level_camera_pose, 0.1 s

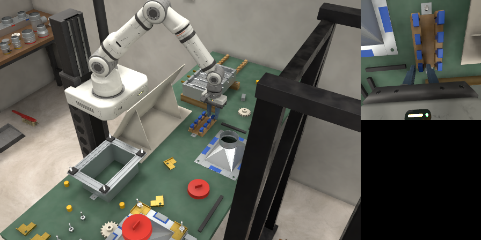R 146 1011 1245, 0 100 0, -84 0 54, 28. Base. Camera 1051, -1 64 77, 100 1 0
R537753561500600500416500554028 B500500500

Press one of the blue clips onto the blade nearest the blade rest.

hold
